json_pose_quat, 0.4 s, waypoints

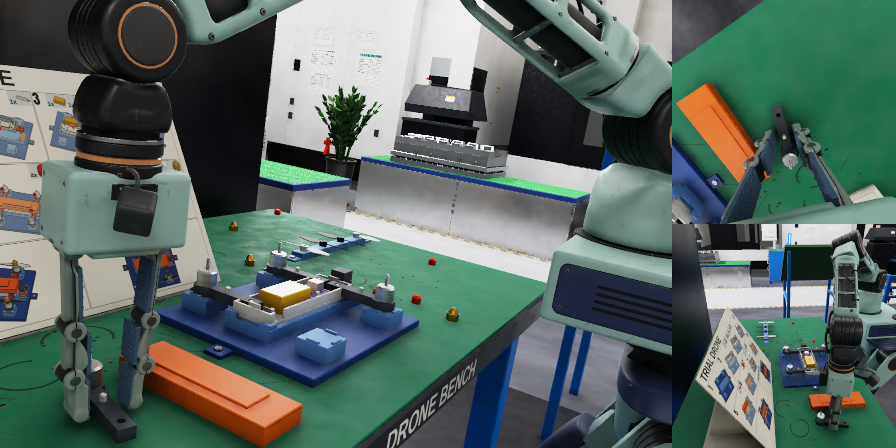R 365 529 27, 0 0 -100, 29 96 0, 31. Base. Camera -10 855 287, 47 -86 -21, -85 -50 13
{"arm": {"position": [0.365, 0.529, 0.027], "rotation": [0.001, -0.149, -0.989, -0.002], "gripper": 0.031}, "base": [0.000, 0.000, 0.000]}

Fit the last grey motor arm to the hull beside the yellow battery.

{"arm": {"position": [0.365, 0.529, 0.022], "rotation": [0.001, -0.149, -0.989, -0.003]}}
